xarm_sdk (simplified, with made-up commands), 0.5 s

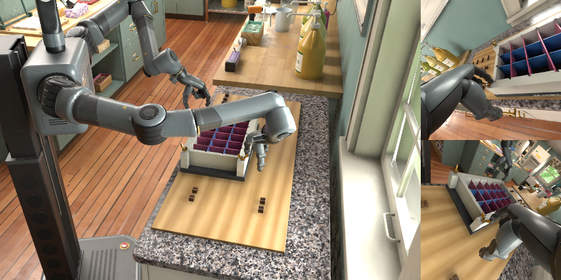R 661 -284 111, -1 0 -100, -15 99 0, 42, tips 17 8 124, 27 90 125, 6 44 75, -13 40 66. L 513 111 112, 1 1 -100, -99 -16 -1, 42, tips 17 -8 123, 27 -89 125, 6 -44 75, -13 -40 67. Base. Camera 375 -1301 874, 11 83 -55, 99 -13 0
right.set_servo_cartesian([660.7, -284.4, 110.8, 179.7, -0.6, -171.1])
right.set_gripper_position(371)
right.move_thumb(16.7, 8.3, 123.7)
right.move_index(27.5, 89.6, 124.7)
right.move_middle(5.6, 43.7, 75.3)
right.move_ring(-13.1, 40.2, 66.4)
left.set_servo_cartesian([513.2, 111.1, 111.9, -179.2, 0.4, -80.7])
left.set_gripper_position(372)
left.move_thumb(16.7, -8.1, 123.4)
left.move_index(27.4, -89.0, 125.2)
left.move_middle(5.6, -44.1, 74.5)
left.move_ring(-13.1, -40.2, 66.5)
base.move(0.0, 0.0, 0.0)

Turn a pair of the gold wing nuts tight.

right.set_servo_cartesian([646.4, -300.5, 110.3, 179.9, -0.5, -171.2])
right.set_gripper_position(328)
right.move_thumb(16.9, 8.9, 123.6)
right.move_index(26.1, 79.9, 124.9)
right.move_middle(5.6, 43.7, 75.6)
right.move_ring(-13.1, 39.5, 66.8)
left.set_servo_cartesian([504.7, 133.0, 112.3, -179.3, 0.4, -80.7])
left.set_gripper_position(335)
left.move_thumb(16.8, -8.2, 123.4)
left.move_index(26.3, -80.8, 125.0)
left.move_middle(5.6, -44.1, 74.6)
left.move_ring(-13.1, -40.2, 66.6)
base.move(-0.1, 0.0, 0.0)
